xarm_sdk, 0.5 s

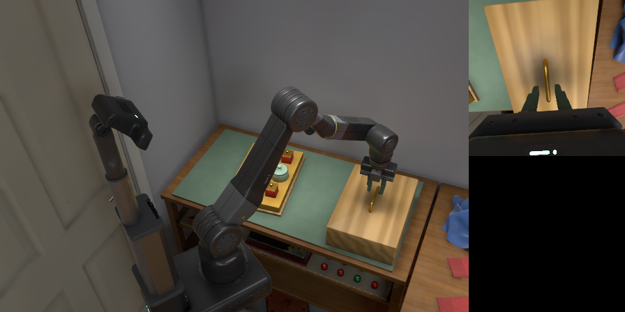R 643 -54 180, 0 0 -100, 56 -83 0, 32. Base. Camera -276 -917 1445, 31 68 -66, 87 -49 -9
arm.set_servo_cartesian([643.1, -54.5, 180.1, 179.9, -0.1, 34.2])
arm.set_gripper_position(244)
base.move(0.0, 0.0, 0.0)

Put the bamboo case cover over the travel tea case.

arm.set_servo_cartesian([644.8, -54.8, 179.6, 180.1, 0.0, 33.8])
base.move(0.0, -0.2, 0.0)
